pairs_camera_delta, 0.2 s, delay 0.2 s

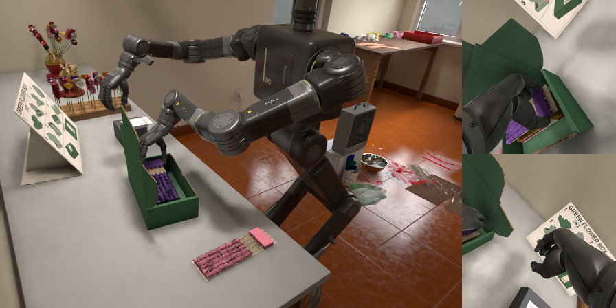R -404 -170 1171, -6 86 50, -69 33 -65, 21, tips 15 29 124, 21 65 125, 4 65 125, -13 66 121, -27 68 109. L -268 31 1118, 5 96 29, 90 -17 39, 66, tips 15 -10 124, 21 -90 126, 5 -90 125, -12 -88 121, -27 -87 109. Base. Camera 1439, 6 -87 -50

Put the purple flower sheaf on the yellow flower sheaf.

R: position x=+0 y=+0 z=+0 rotation rx=+0.0 ry=+0.0 rz=+0.1 grip=+1 thumb thumb_x=+0 thumb_y=+0 thumb_z=+0 index index_x=+0 index_y=+0 index_z=+0 middle middle_x=+0 middle_y=-1 middle_z=-1 ring ring_x=+0 ring_y=+0 ring_z=+0 little little_x=+0 little_y=+0 little_z=+0 | L: position x=-1 y=+27 z=+14 rotation rx=+3.9 ry=-1.0 rz=+1.8 grip=-15 thumb thumb_x=+0 thumb_y=-17 thumb_z=-2 index index_x=+0 index_y=+7 index_z=+0 middle middle_x=+0 middle_y=+9 middle_z=-1 ring ring_x=+0 ring_y=+1 ring_z=+0 little little_x=+0 little_y=+0 little_z=+0 | base forward=+0 left=+0 turn_left=+0.0
